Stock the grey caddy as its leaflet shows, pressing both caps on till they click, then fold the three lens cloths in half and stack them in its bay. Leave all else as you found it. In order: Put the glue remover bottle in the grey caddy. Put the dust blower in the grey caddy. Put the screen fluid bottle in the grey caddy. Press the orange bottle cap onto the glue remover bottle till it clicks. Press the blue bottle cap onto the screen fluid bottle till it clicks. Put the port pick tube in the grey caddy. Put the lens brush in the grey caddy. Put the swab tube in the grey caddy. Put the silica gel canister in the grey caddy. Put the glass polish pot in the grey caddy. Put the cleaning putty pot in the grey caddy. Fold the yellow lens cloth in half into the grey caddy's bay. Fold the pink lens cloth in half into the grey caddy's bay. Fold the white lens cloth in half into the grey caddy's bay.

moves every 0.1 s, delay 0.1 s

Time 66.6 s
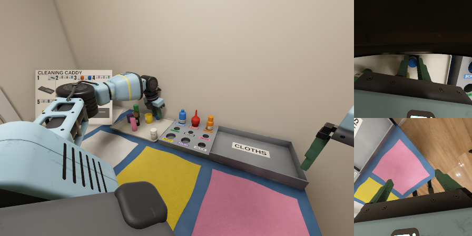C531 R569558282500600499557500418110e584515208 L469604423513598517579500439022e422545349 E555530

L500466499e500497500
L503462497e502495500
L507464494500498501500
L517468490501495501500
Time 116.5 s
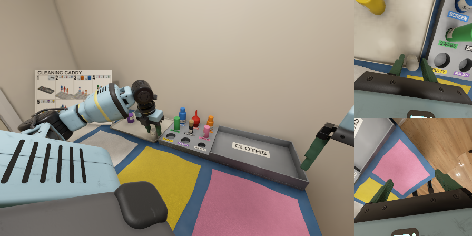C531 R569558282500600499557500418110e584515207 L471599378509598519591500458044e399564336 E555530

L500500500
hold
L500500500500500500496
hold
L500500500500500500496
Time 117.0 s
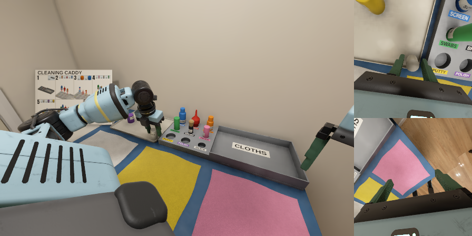C531 R569558282500600499557500418110e584515207 L471600378509598519591500458040e399564336 E555530

hold
L500500500500500500496
hold
L500500500500500500496
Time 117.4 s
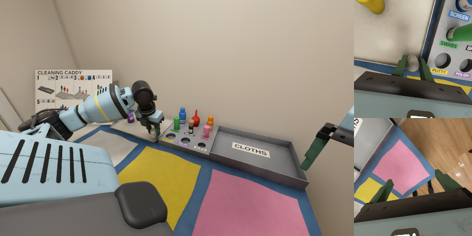C531 R569558282500600499557500418110e584515207 L471600378509598519591500458032e399564336 E555530

hold
L500500500500500500496
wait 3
L500493500
L500485500
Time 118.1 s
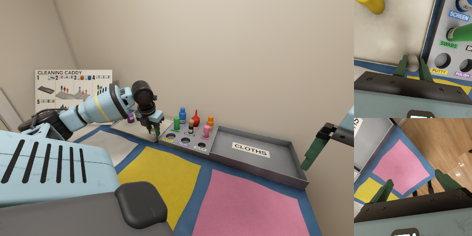C531 R569558282500600499557500418110e584515207 L471600378509598519591500458029e399564336 E555530

L503475499
L508470497
L520477492
L533489487
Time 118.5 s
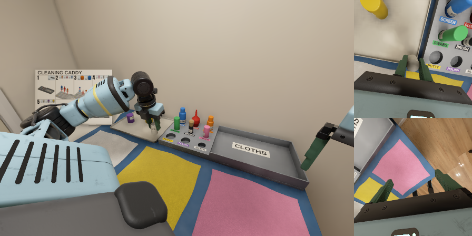C531 R569558282500600499557500418110e584515207 L473592378509598519591500457029e402560338 E555530

L539497485
L539500485
L539500485499501500500
L540500485
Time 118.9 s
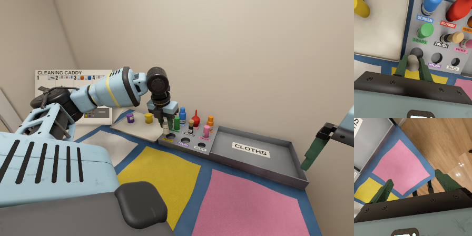C531 R569558282500600499557499418110e584515207 L489587372509598520591500458029e411547344 E555530

L540500486
L540500485
L539500485
L539500486
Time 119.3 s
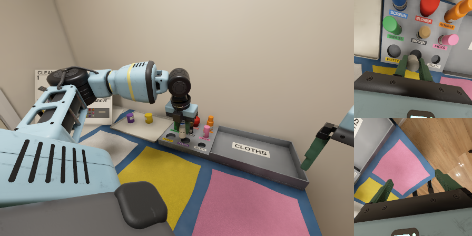C531 R569558282500600499557499418110e584515207 L507587366508598519590500457029e426533348 E555530

L536504487
L530508489e530492502
L517511493e517502503
L505511498e505504502
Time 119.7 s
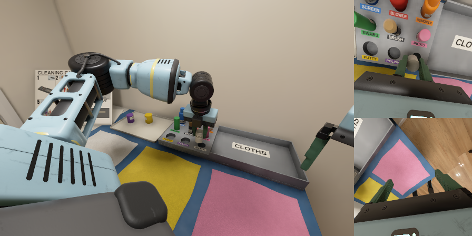C531 R569558282500600499557500418110e584515208 L522589360509598519590500457029e441525349 E555530

L500507500
hold
hold
hold
hold
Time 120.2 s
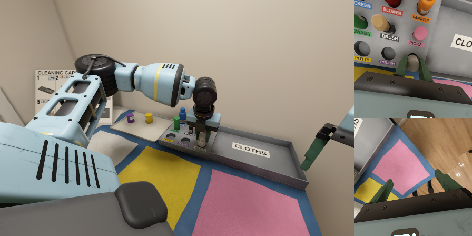C531 R569558282500600499557500418110e584515207 L524592360509598519590500457029e443526349 E555530

hold
L500500501
L501501501
L501502501
L501502501
L501502500
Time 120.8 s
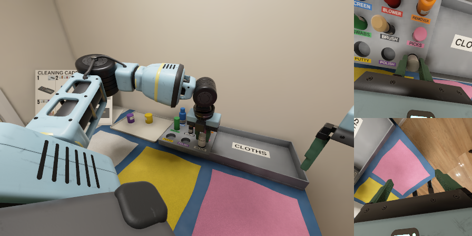C531 R569558282500600499557500418110e584515207 L524592360509598519590500457029e443526349 E555530

L501502500
L500503500
L500503500
L500503500
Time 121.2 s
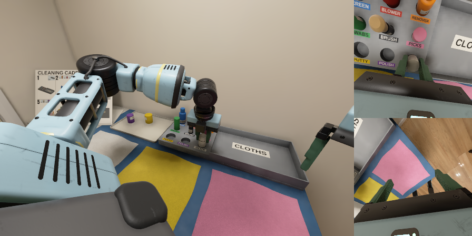C531 R569558282500600499557500418110e584515207 L524594360509598519590500457029e444527350 E555530

L500504500
L500505500
L500505500
L500504500
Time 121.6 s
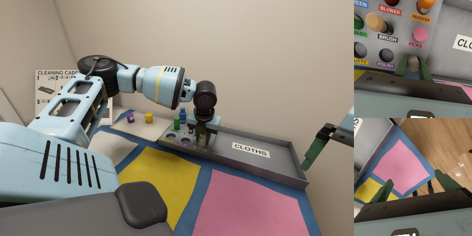C531 R569558282500600499557500418110e584515207 L524595360509598519590500457029e444527350 E555530

L500504500
L500504500
L500503500
L500502500
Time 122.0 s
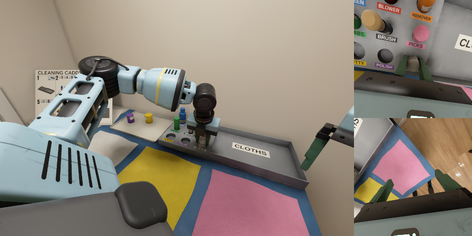C531 R569558282500600499557500418110e584515207 L524597360509598519590500457029e444528350 E555530

hold
L500502500
hold
L500500500
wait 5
L500500500500500500517
hold
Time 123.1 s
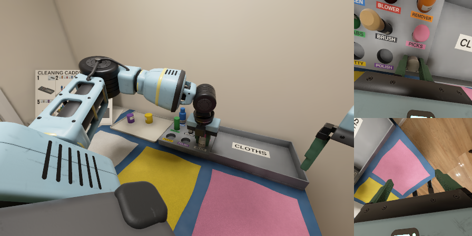C531 R569558282500600499557500418110e584515207 L524598360509598519590500457029e444528350 E555530

hold
hold
hold
hold
L500494500
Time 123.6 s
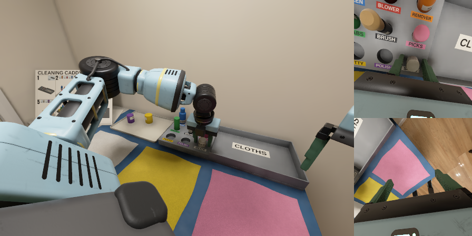C531 R569558282500600499557500418110e584515207 L524598360509598519590500457046e444528350 E555530

L499486500
L495475502
L488470505
L476479511
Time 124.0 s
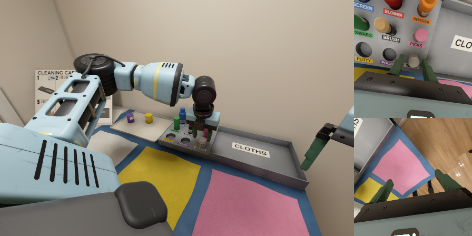C531 R569558282500600499557500418110e584515207 L523590361509598519590500457046e442526349 E555530

L465492516500500500503
L459499518
L459499518
L460499518
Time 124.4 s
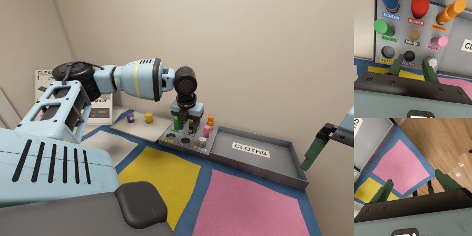C531 R569558282500600499557500418110e584515207 L507586367510598519590500457049e428531348 E555530

L461499518
L460500518
L460499518500499500503
L461499519
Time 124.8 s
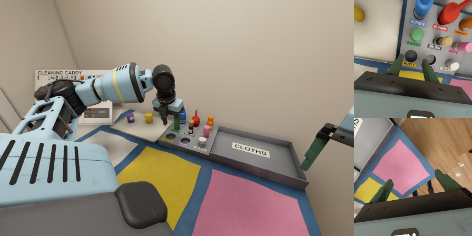C531 R569558282500600499557500418110e584515207 L490586375510598518590499457049e413543345 E555530

L461499520
L463500523
L464500525e487518491
L465501527
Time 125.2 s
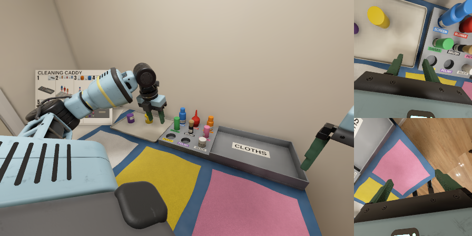C531 R569558282500600499557500418110e584515207 L473586384510598518590499457052e405557341 E555530

L466501527501500500503
L466500527
L465500528
L466500528
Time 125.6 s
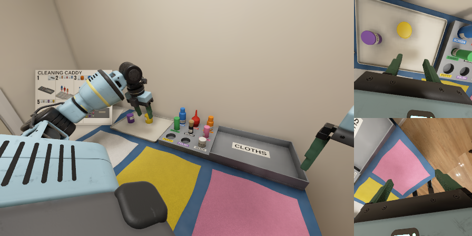C531 R569558282500600499557500418110e584515207 L459586395510598518590499457055e401562338 E555530

L466501528
L466501528
L467500527
L468502526
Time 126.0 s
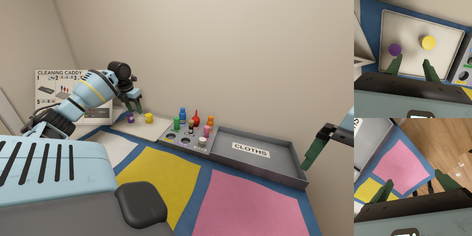C531 R569558282500600499557500418110e584515207 L442587408510598518590498457055e401563337 E555530

L472505523
L483509514
L494510505
L500507501
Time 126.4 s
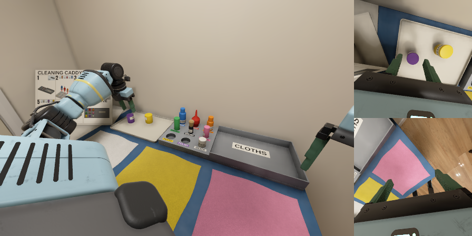C531 R569558282500600499557500418110e584515207 L432590416510598518590499457055e402561338 E555530

L501503500
hold
hold
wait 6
L501502500
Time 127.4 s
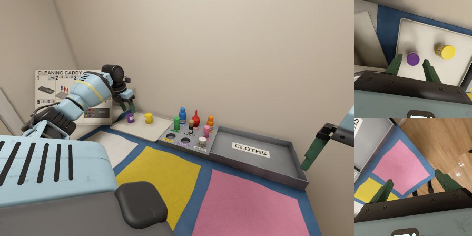C531 R569558282500600499557500418110e584515207 L432591416510598518590499457055e401562338 E555530

L501506500500500501500
L501512500
L501515500
L501517500
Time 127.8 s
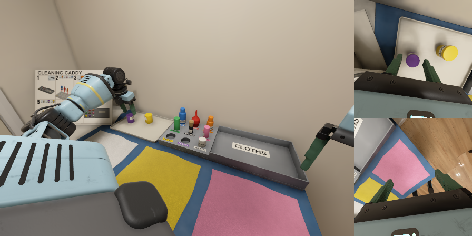C531 R569558282500600499557500418110e584515207 L432595416509598518590500457055e401563338 E555530

L500516500
L500512500e497502497
L500508500e497500497
hold
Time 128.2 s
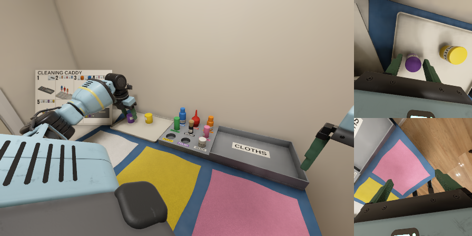C531 R569558282500600499557500418110e584515207 L432601416509598518590500457055e400565336 E555530

hold
hold
L500500500500500500496
hold
L500500500500500500496
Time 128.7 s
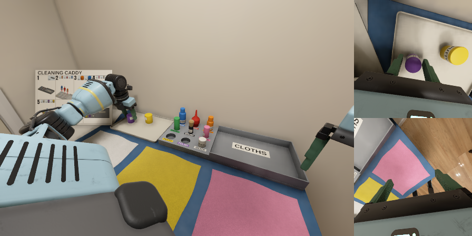C531 R569558282500600499557500418110e584515207 L432601416509598519590500457051e400565336 E555530

hold
L500500500500500500496
hold
L500500500500500500496
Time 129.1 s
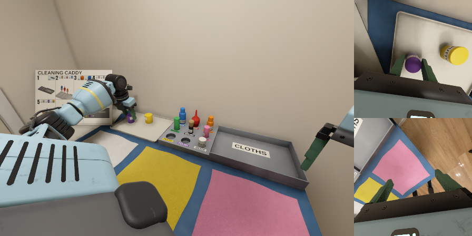C531 R569558282500600499557500418110e584515207 L432601416509598519590500457043e400565336 E555530

hold
L500500500500500500496
hold
L500500500500500500496
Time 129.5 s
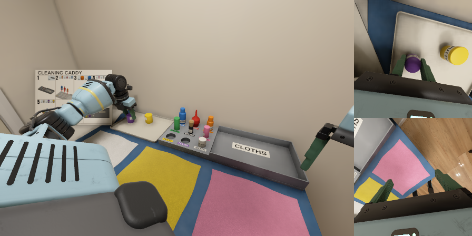C531 R569558282500600499557500418110e584515207 L432601416509598519590500457037e400565336 E555530

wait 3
L500494500
L501486500
L502475498
L505469494
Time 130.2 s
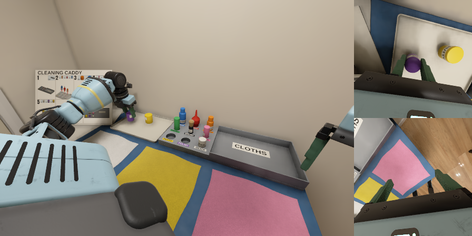C531 R569558282500600499557500418110e584515207 L433598416509598519590500457037e400564337 E555530

L515475486
L524486477
L529495473
L531498472500501500500
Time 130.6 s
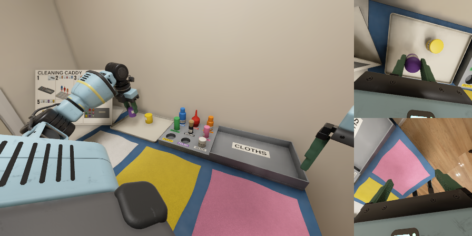C531 R569558282500600499557500418110e584515207 L440588408509598519590500457037e400563337 E555530

L531500471
L530500471
L531500471
L531500472
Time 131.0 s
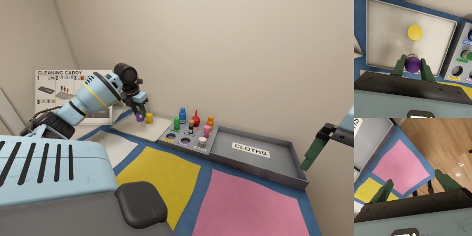C531 R569558282500600499557499418110e584515207 L454588396509598519590501457037e400565336 E555530

L532499473
L533500474
L534500477
L536501480
